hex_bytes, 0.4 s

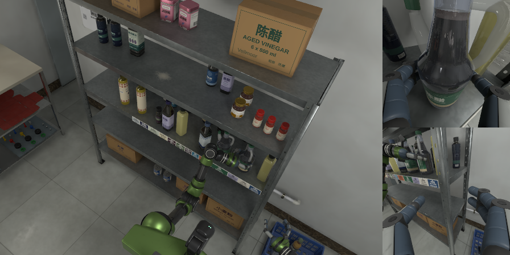R 558 1464 680, 2 9 100, 100 0 -2, 83, tips 0 -51 146, 12 50 147, -12 50 147. L 435 1401 1037, 87 34 35, 37 0 -93, 78, tips 0 46 145, 12 -49 147, -12 -49 147. Base. Camera 2442, 6 74 67, 100 -8 0

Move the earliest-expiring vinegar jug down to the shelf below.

7FF8037FD8008008005608008008008008008008008008008548007E58008008008528007937C780085A7DE80085C7DD800800800
